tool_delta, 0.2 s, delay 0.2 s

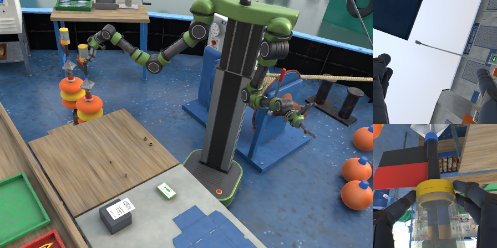R -550 1020 1858, -50 78 -37, 59 -1 -80, 50, tips 0 -34 145, 12 34 146, -12 34 146. L 688 880 1194, 25 -58 -77, 18 81 -56, 126, tips 0 75 145, 12 -74 147, -12 -74 147. Base. Camera 2178, 6 63 78, 100 -10 0

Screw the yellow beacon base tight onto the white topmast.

R498502502575498596485t500516497i500487498m500487498 L501500500500500500500 B500500500
